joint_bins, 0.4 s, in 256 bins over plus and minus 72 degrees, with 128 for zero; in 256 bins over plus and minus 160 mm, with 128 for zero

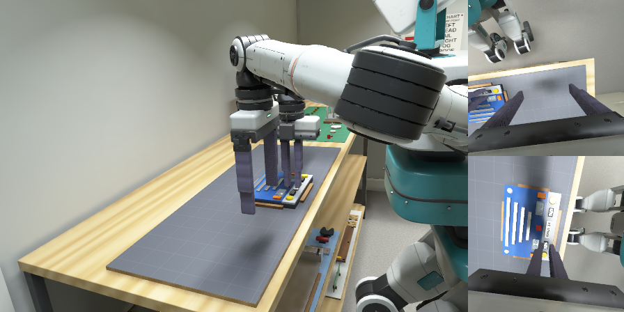R joints 92 7 -81 100 93 -98 12, 365 39 60, 0 1 -100, -99 16 0, 16. L joints 120 58 -102 113 -70 97 -134, 398 261 129, 0 0 -100, 15 99 0, 120. Torso joints 233. Base. Camera 258 874 408, 28 -91 -31, -96 -27 -8

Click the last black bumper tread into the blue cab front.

129 134 129 135 130 127 129 111 128 128 128 128 128 128 128 239 129 128 128 128
